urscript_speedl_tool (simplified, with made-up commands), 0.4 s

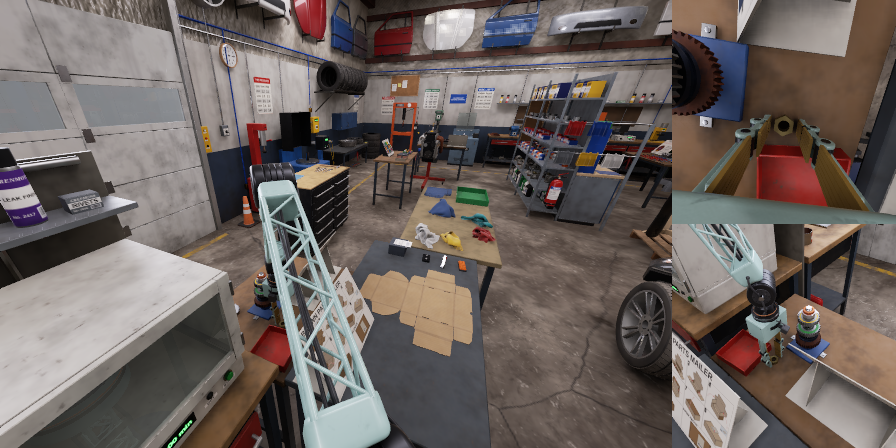R -258 958 913, 0 100 0, 92 0 -39, 51. Camera 989, 0 43 90, 100 0 0

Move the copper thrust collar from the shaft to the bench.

speedl(in_tool([0.000, 0.000, -0.035, 0.00, 0.00, 0.00]), a=5)
rq_move(180)
